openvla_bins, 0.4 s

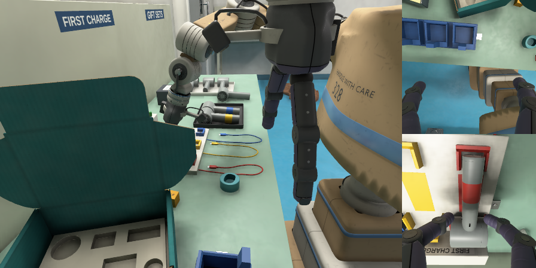R -105 36 700, -28 84 47, -15 45 -88, 44, tips 0 -30 146, 0 30 146. L 95 15 277, 5 88 47, 4 -47 88, 126, tips 0 75 146, 0 -74 147. Base. Camera 419, -5 -88 -47

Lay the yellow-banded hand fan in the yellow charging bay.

160 87 163 129 130 124 88 128 128 128 128 128 128 128 128 128 128 128 128 255 128 128 128 128 128 128 128 128 128
